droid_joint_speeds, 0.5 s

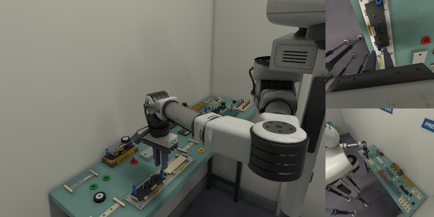R joints -110 92 91 130 89 88 70, 500 260 880, 1 0 -100, 100 0 1, 21. Torso joints 622. Base. Camera 85 733 1347, 59 -71 -39, -78 -62 -5

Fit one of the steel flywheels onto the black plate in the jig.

[0.42, 0.04, -0.09, 0.21, -0.08, 0.03, -0.34, 0.80, 0.002, 0.000, 0.000, 0.000]
